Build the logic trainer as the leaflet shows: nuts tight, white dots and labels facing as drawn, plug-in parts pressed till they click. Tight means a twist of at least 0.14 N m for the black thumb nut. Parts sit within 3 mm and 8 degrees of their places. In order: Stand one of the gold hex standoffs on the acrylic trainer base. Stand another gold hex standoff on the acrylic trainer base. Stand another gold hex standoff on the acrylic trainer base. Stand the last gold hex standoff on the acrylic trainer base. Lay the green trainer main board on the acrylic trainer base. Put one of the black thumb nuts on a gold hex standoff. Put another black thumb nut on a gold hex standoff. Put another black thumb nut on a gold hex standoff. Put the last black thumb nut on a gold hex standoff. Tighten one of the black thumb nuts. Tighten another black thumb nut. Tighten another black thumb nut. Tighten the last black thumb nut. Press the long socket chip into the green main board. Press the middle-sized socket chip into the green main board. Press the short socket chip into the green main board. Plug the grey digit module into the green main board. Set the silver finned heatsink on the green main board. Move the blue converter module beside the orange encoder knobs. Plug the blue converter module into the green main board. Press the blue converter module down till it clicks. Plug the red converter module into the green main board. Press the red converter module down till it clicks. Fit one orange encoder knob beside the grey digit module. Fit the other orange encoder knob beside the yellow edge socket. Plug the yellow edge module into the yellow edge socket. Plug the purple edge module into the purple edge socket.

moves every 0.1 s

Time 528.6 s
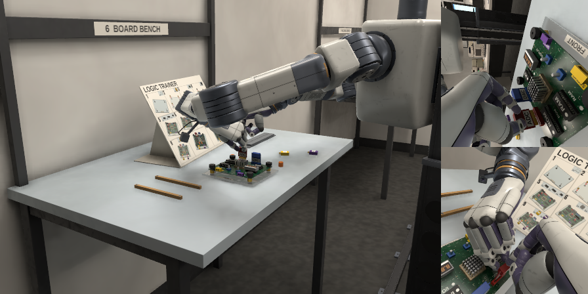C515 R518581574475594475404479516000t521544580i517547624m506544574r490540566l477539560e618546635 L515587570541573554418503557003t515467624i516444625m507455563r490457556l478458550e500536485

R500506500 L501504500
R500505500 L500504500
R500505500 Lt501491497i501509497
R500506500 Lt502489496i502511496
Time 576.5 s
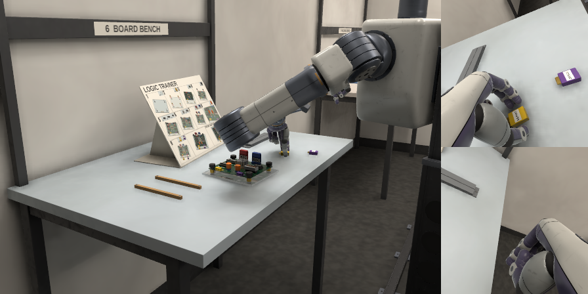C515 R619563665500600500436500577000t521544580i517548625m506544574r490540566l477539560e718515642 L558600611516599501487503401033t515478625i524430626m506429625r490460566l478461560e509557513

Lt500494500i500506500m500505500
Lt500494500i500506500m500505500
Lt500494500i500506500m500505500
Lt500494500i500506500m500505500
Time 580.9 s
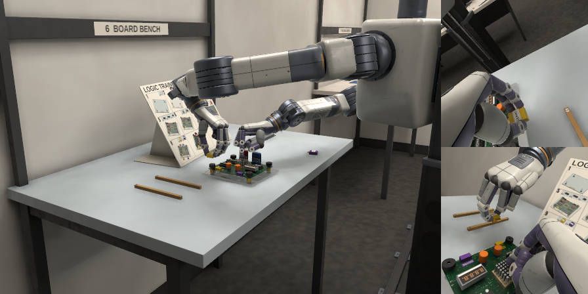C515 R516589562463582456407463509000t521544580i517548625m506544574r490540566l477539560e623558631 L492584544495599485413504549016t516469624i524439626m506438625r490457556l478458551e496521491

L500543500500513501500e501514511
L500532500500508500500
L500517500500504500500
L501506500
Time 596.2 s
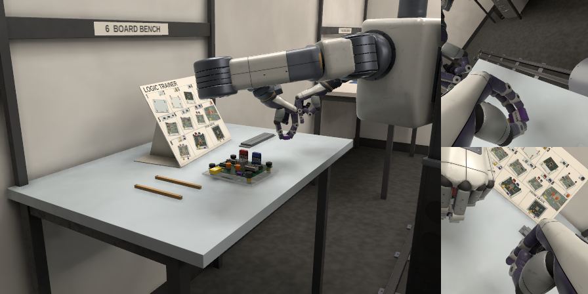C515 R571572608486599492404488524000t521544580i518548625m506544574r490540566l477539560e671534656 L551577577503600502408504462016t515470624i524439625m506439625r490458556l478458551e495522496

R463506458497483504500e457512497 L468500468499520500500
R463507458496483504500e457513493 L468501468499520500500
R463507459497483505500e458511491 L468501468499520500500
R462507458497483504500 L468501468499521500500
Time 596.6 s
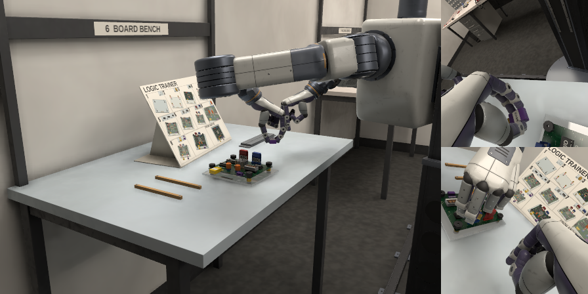C515 R556575591484597484401483500000t521544580i518548625m506544574r490540566l477539560e653539654 L539577564503600501401504489016t515470624i524439625m506439625r490458556l478458551e497521487

R462506458496484504500 L468501468499521500500
R462506459496485503500 L467501467499520500500
R463507459496485503500 L466501466499520501500e503494486
R463509459496485503500 L466501465499520501500e503492486
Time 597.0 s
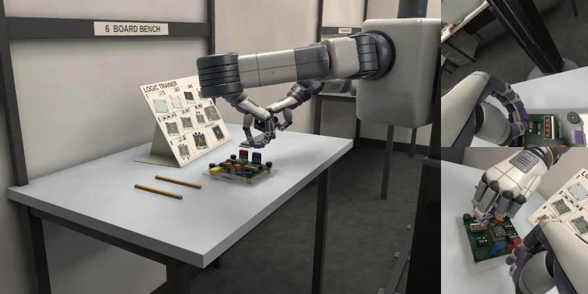C515 R541577573485596475404479480000t521544580i518548625m506544574r490540566l477539560e635542647 L526577551503600500402503517016t515470624i524439625m506439625r490458556l478458551e498519480

R463513460496486503500e460502479 L465503465499521501500
R467521464496487503500 L464508464499520500500
R473527471497489502500 L465515465499520500500
R483530483497492501500 L472528471499519501500
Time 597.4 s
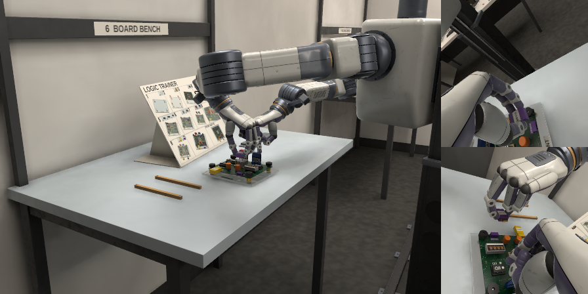C515 R528586558487594468410476464000t521544580i518548625m506544574r490540566l477539560e620544638 L512581537503600499410503544016t515470624i524439625m506439625r490458556l478458551e500517475

R493527494498495501500 L480537479499518501500
R499518500 L489537488499514501500
L495530495499509501500
L499518499
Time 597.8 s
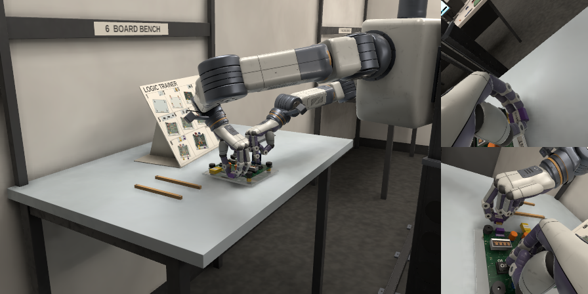C515 R527592558487593467411475462000t521544580i518548625m506544574r490540566l477539560e618546636 L508595533502600498419503558016t515470624i524439625m506439625r490458556l478458551e499521476

hold
hold
hold
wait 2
R500501500
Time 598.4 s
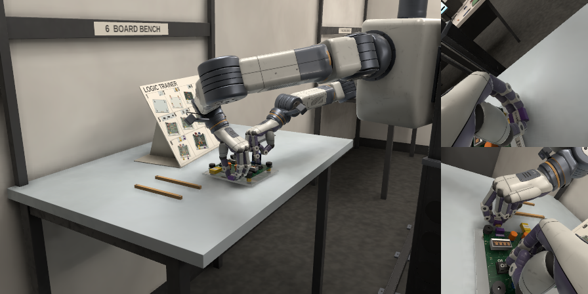C515 R527592558487593467411475462000t521544580i518548625m506544574r490540566l477539560e619546636 L508595533502600498419503558016t515470624i524439625m506439625r490458556l478458551e499522477

R500507500
R500513500
R501515500
R501517501500500500500 Lt504471489m499514493r500499500
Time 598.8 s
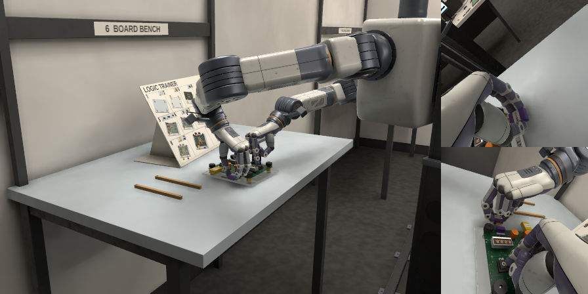C515 R527594558486593466411473462000t521544580i518547624m506544574r490540566l477539560e619548635 L508595533502600498419503558016t515470624i524439625m506439625r490458556l478458551e499522477

R501518501i499501500
R501517501
Ri499501500
R501517501i499502501
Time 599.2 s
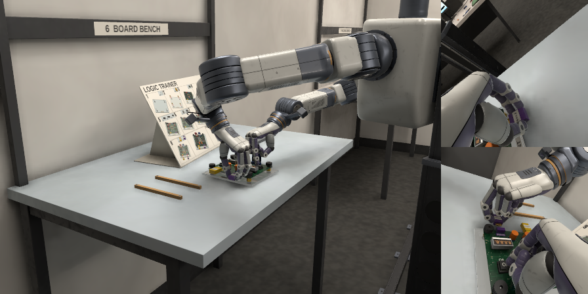C515 R527594557485593465412471462000t521544580i517547624m506544574r490540566l477539560e619548635 L508595532502600498419503558016t516470625i524439625m505439625r490457556l478458551e499522477

Ri499503501
Ri499502501
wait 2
L498501501500500499500
Rr501500501 L498502502500501498500
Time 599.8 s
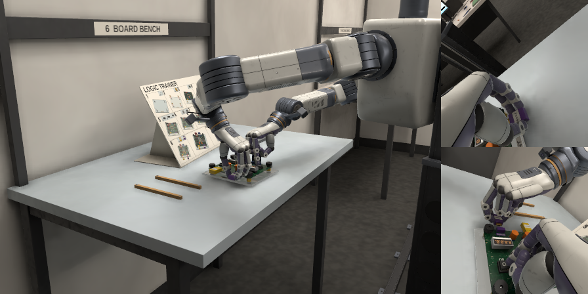C515 R527594558485593465412471462000t521544580i517547624m506544574r490540566l477539560e619548635 L508595533502600498419503558016t516470625i524439625m505439625r490457556l478458551e499522477

L498502503
L498502503
L499501503501500499500
Ri499503501 L500501503
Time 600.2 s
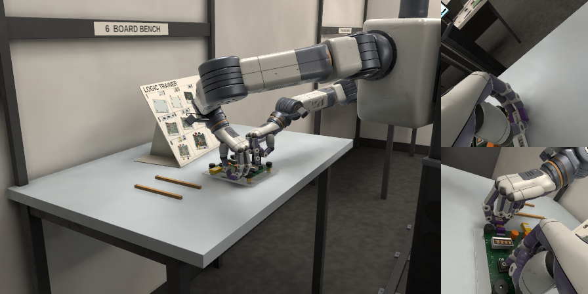C515 R527594558485593465412472462000t521544580i517547624m506544574r491540566l477539560e619548635 L508595534504600498419504559016t516470625i524439625m505439625r490457556l478458551e499522478

L501501504
Rr499499501 L501501504500501500500
L501501505500502500500
Ri499504501 L502501505500503500500t501471489m500513494
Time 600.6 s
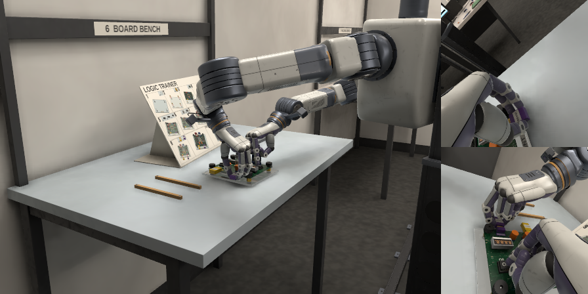C515 R527594557485593466412472462000t521544580i517547624m506544574r490540566l477539560e619548635 L509596535503600498420504560016t517470625i524439626m505439625r490457556l478458551e499523479

L502502505
L502502506500502499500
Rr500500501 L502502507500502499500
L503501507500502499500
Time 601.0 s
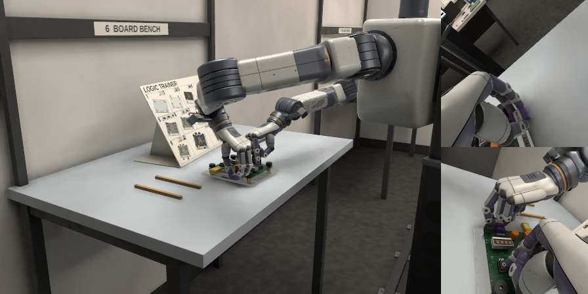C515 R527594557485593466412472462000t521544580i518546624m506544574r490540566l477539560e619548635 L510596536503600497422504563016t518470625i524439626m506440625r490457556l478458551e498523480

Ri499506502 L503501507501502500500
L503501507t498471489i497517494m500512495
Rr500501501
Ri498507502
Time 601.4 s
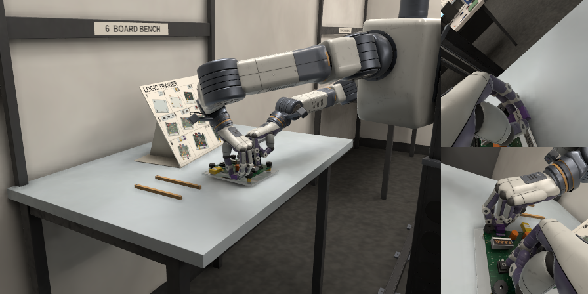C515 R527594558485593466412472462000t521544580i517546624m506544574r490540566l477539560e619548635 L510596536503600498423504563016t518470625i524439626m507440625r490457556l478458551e498523481

Lt497471489
hold
Ri498507502
Ri498508502
L500501502500499499500t496471489
Rr500499501 L498500500500498499500t497478492i498513495m499509496
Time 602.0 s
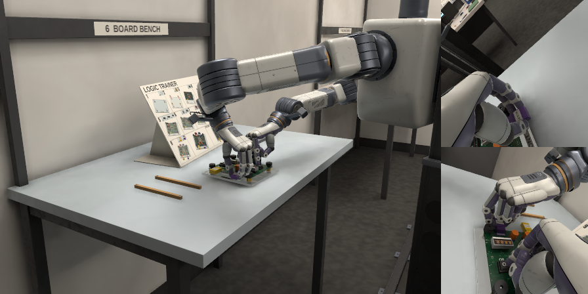C515 R527594558485593466412472462000t521544580i517546624m506544574r490541566l477539560e619548635 L510596536503600498423504563016t518470625i524439626m507440625r490457556l478458551e498523481

Ri498509503 L498500500t499492498i499504499m499503499
Lt501501500i500499500m500499500
Rr501499501 Lt501503500i500496500m500497500
Ri498507502 Lt501504500i500495500m501495500
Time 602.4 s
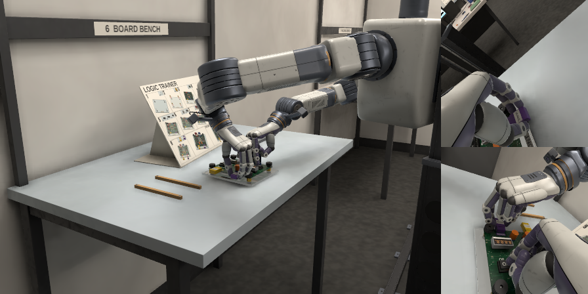C515 R527594558485593466412472462000t521544580i517548624m506544574r490540566l477539560e619548635 L510595536503600498422504562021t518473625i524437626m507438625r490457556l478458551e498523481

Lt499506500i500491500m500492500r500501502l501502502
Ri499506502 Lt498503500i500494500r500502506l500501503
Ri498507502 Lt497501500m499497500r500501504l501502505
Ri498508502r499500500 Li500500499l500501504
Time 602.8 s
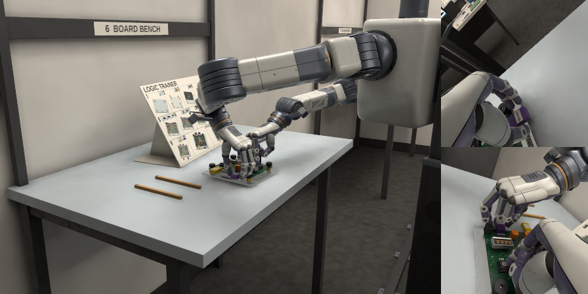C515 R527594558485593466412472462000t521544580i517547624m506544574r491540566l477539560e619548635 L510595536503600498422504562033t516477625i524430626m507430625r490459561l478460555e498523481

Lr500500502
Ll500500502
Lr500500502
Ri498509502r500500501 L498502500r500500502l500500502
Lr500500502
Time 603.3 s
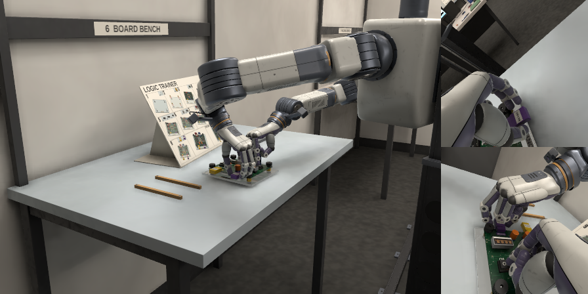C515 R528594558485593466412472462000t521544580i517547624m506544574r490540566l477539560e619548635 L510595536503600498422504562032t515477625i524430625m507430625r490459563l478460558e498523481

Ri498510503 Lr500500502l501500501
hold
Lr500501501
Lr500501501
L496502500
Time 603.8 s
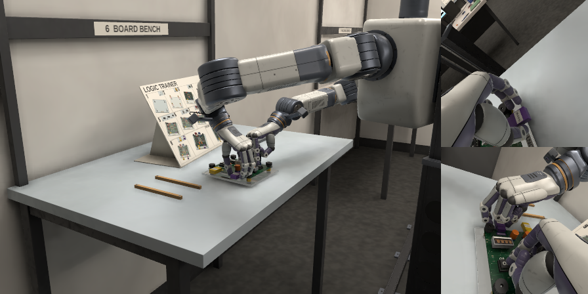C515 R528594558485593466412472462000t521544580i517548625m506544574r490540566l477539560e619548635 L510595536503600498422504562032t515477625i524430625m507430625r490460566l479460559e498523480

Rr501500501 L496503501
Ri498508502
hold
L498501500
hold
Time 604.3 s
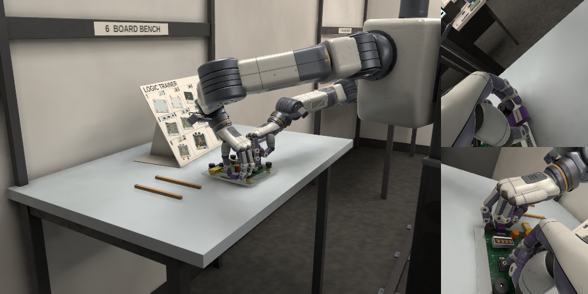C515 R528594558485593466412472462000t521544580i517549625m506544574r491540566l477539560e619548635 L510596536503600498422504562032t515477625i524430625m507430625r490460566l479460559e498523481

R500514501 L498497500500499500500
R500509501r499499501 L498489500500497500500
R500503501i499507502 L498484501500493499500t500509499i500491500m500490500
R499497501501502498500i499506501 L498485501500487499500
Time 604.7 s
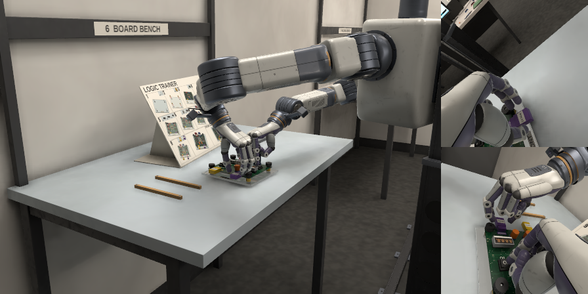C515 R528594558486593466411473462000t521544580i517550625m506544574r490540567l477539560e619548635 L510592536504600498419504558036t515478625i524428625m507428625r490460566l479460559e499522479

R503485505501504498500i499504501 L498488502500482500500e502490489
R511468512502508499500i500498500r500500499 L499489502500480500500t500503500
R522462524503511499500i501494499 L500489503500480500500
R531470533504513498500i501494498r500501499 L500490503500480500500
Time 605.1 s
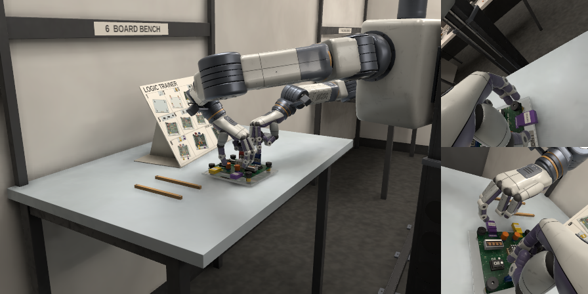C515 R532584563485594470408476470000t521544580i517552626m506544574r490540566l477539560e624546640 L509587537504600499407504535050t515486624i524421625m507421625r490460566l479460559e500519474

R535480540504514497500i501496499 L499491504500480501500
R537487542504514497500e542492523 L498492505500480501500
R539491543503515497500e544491521 L498492505500480500500
R539493543504515497500 L499492505501480500500
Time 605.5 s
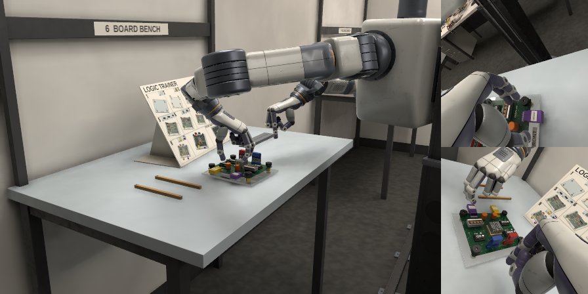C515 R546577580483596479403480489000t521544580i517548625m506544574r490540566l477539560e640543649 L508583539504600500400504507051t515486624i524421625m507421625r490460566l479460559e502517469

R539493543504516496500 L499492505500480500500
R538493543504516496500 L498493506500479500500
R538493543503517495500 L497494506500479500500
R538494543503516495500e543485508 L498494506500480501500
